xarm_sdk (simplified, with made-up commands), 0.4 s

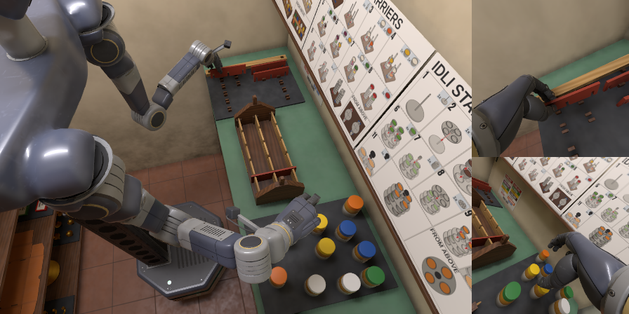R 479 -264 242, 32 20 -93, 80 48 37, 71, tips 15 4 125, 23 90 126, 6 90 125, -10 40 66, -21 39 60. L 406 518 76, 29 -1 -96, 0 -100 0, 1, tips 15 -39 124, 23 -55 125, 6 -56 125, -10 -40 63, -21 -39 56. Base. Camera 308 -485 944, 6 52 -85, 97 -22 -6
right.set_servo_cartesian([479.3, -263.7, 242.3, 158.1, -0.2, 121.1])
right.set_gripper_position(628)
right.move_thumb(15.1, 3.9, 124.8)
right.move_index(23.4, 89.9, 125.6)
right.move_middle(6.2, 89.7, 125.2)
right.move_ring(-9.9, 40.0, 65.8)
right.move_little(-21.1, 39.1, 59.5)
left.set_servo_cartesian([405.5, 517.7, 76.4, 179.7, -16.6, -0.1])
left.set_gripper_position(11)
left.move_thumb(14.8, -39.4, 123.9)
left.move_index(23.4, -55.4, 125.3)
left.move_middle(5.8, -56.0, 124.6)
left.move_ring(-9.8, -40.1, 62.8)
left.move_little(-20.8, -39.0, 56.3)
base.move(0.0, 0.0, 0.0)

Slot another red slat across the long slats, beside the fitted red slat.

right.set_servo_cartesian([479.2, -263.8, 242.3, 158.1, -0.2, 121.1])
right.set_gripper_position(633)
right.move_thumb(15.3, 3.1, 124.7)
right.move_index(23.4, 89.7, 125.6)
right.move_middle(6.4, 90.1, 125.2)
right.move_ring(-10.7, 40.1, 66.1)
right.move_little(-21.4, 39.1, 59.2)
left.set_servo_cartesian([409.6, 464.5, 142.0, 178.6, -17.5, -0.3])
left.set_gripper_position(0)
left.move_thumb(16.0, -52.7, 119.0)
left.move_index(21.9, -47.5, 122.5)
left.move_middle(5.4, -50.2, 121.9)
left.move_ring(-9.7, -40.1, 58.8)
left.move_little(-20.5, -39.1, 53.6)
